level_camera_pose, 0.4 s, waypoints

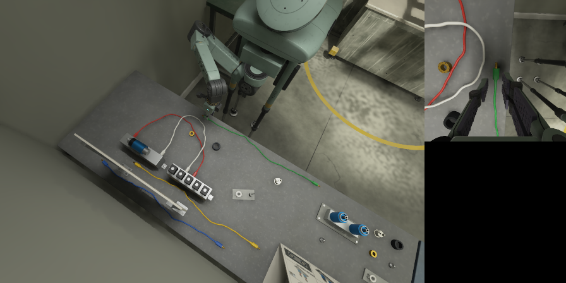R 40 907 512, -10 99 5, 51 1 86, 27. Base. Camera 968, 6 93 36, 100 -7 0
R510727378490599505551501586027 B500500500

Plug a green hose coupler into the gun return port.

R510737378491599506554500584027
